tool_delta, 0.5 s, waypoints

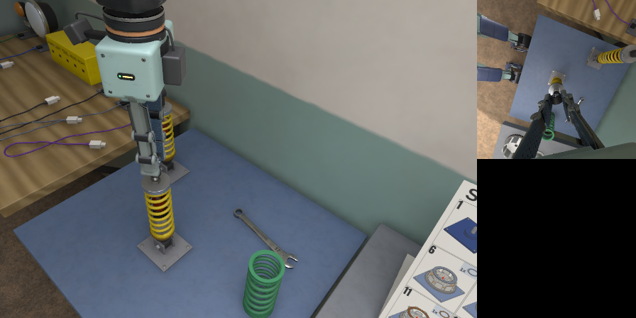R -104 332 372, -1 100 0, 9 0 100, 23. Base. Camera 569, 4 66 75, 100 -6 0

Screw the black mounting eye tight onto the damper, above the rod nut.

R500500505500500500494 B500500500
